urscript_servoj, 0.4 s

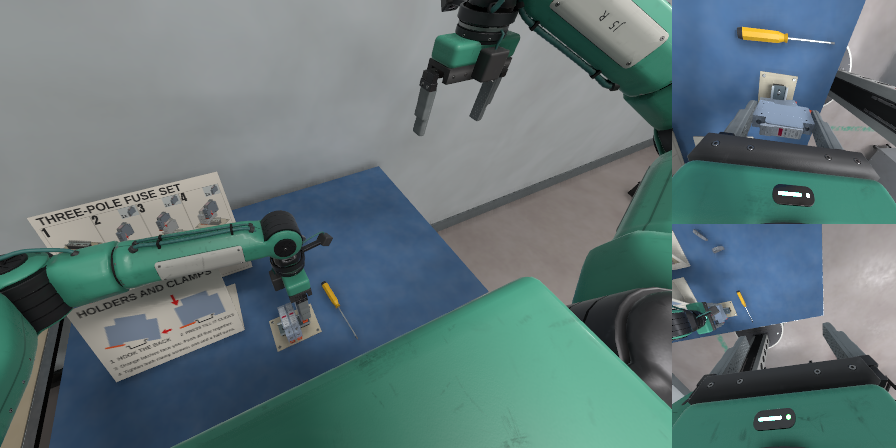R joints 102 72 -71 118 -71 115 -129, 436 -379 489, 0 0 -100, 0 -100 0, 110. L joints 72 11 -97 103 82 -83 4, 401 -60 123, -21 0 -98, -98 -2 21, 78. Torso joints 738. Base. Camera 125 -33 724, 58 -25 -77, -40 -92 0
servoj([1.7888, 1.2505, -1.2313, 2.0538, -1.2324, 2.0117, -2.2498]) # right
rq_move(0) # right
servoj([1.2634, 0.1998, -1.6998, 1.8022, 1.4365, -1.4464, 0.0651]) # left
rq_move(75) # left
set_torso([0.738])
set_base([0.000, 0.000, 0.0000])

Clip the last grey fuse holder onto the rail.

servoj([1.2229, 0.1998, -1.7287, 1.7695, 1.3936, -1.4147, 0.0422]) # left
rq_move(98) # left
set_base([0.000, 0.000, 0.0001])
